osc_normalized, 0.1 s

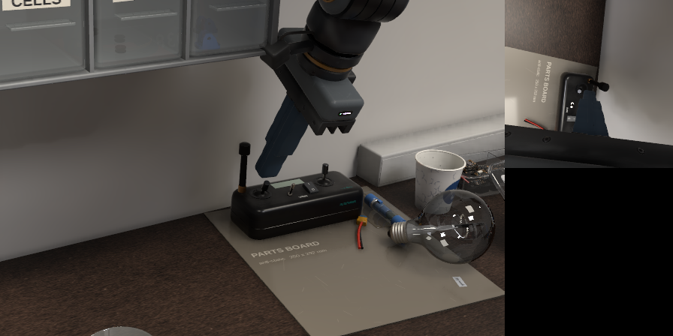R 751 12 844, 41 7 -91, 91 -6 41, 0. Camera -12 565 1271, 75 -52 -42, -54 -84 6

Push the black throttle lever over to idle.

[-0.022, -0.003, 0.095, 0.000, 0.000, 0.000, 1.00]
